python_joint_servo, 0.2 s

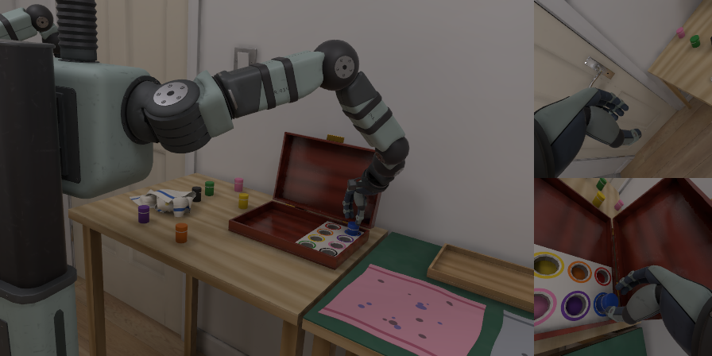R joints 125 41 -25 79 -42 -28 -65, 495 -448 66, 1 -1 -100, 75 66 0, 31, tips 12 16 105, 20 59 105, 6 61 105, -9 35 47. L joints 159 81 50 113 77 -7 -68, 439 382 260, 0 0 -100, -98 20 0, 36, tips 13 -15 104, 18 -64 105, 4 -64 105, -10 -64 102. Torso joints 690. Base. Camera -526 -651 470, 87 39 -30, 43 -90 8
right.servo_j([2.189, 0.715, -0.430, 1.371, -0.741, -0.482, -1.131])
right.gripper.move(0.031)
right.move_thumb(0.012, 0.016, 0.105)
right.move_index(0.020, 0.059, 0.105)
right.move_middle(0.006, 0.061, 0.105)
right.move_ring(-0.009, 0.035, 0.047)
left.servo_j([2.773, 1.415, 0.876, 1.978, 1.347, -0.123, -1.193])
left.gripper.move(0.036)
left.move_thumb(0.013, -0.015, 0.104)
left.move_index(0.018, -0.064, 0.105)
left.move_middle(0.004, -0.064, 0.105)
left.move_ring(-0.010, -0.064, 0.102)
torso.move(0.690)
base.move(0.000, 0.000, 0.000)

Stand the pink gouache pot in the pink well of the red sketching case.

right.servo_j([2.313, 0.629, -0.494, 1.533, -0.719, -0.425, -1.119])
right.gripper.move(0.040)
right.move_thumb(0.012, 0.013, 0.105)
right.move_index(0.020, 0.065, 0.105)
right.move_middle(0.006, 0.066, 0.105)
right.move_ring(-0.009, 0.034, 0.052)
left.servo_j([2.773, 1.416, 0.876, 1.977, 1.347, -0.122, -1.194])
left.gripper.move(0.037)
left.move_thumb(0.013, -0.014, 0.104)
left.move_index(0.018, -0.065, 0.105)
